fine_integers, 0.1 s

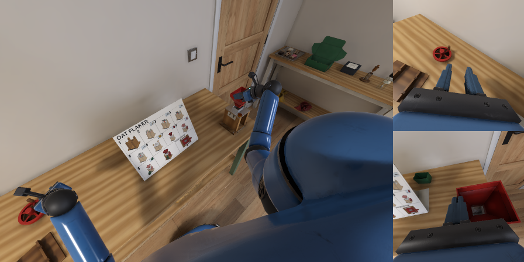R 601 -579 282, 75 15 -65, 21 -98 1, 2. L 533 387 215, 61 55 -57, 67 -74 0, 33. Base. Camera 97 -37 832, 55 -30 -78, -48 -88 0
60081,-57916,28210,-27678,-2990,-12838,221,53314,38662,21472,-23587,-9001,-12240,3294,0,0,0

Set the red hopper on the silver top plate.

60247,-57761,27382,-27684,-3002,-12865,21,53326,38673,21456,-23589,-9000,-12239,3294,-2,4,-3
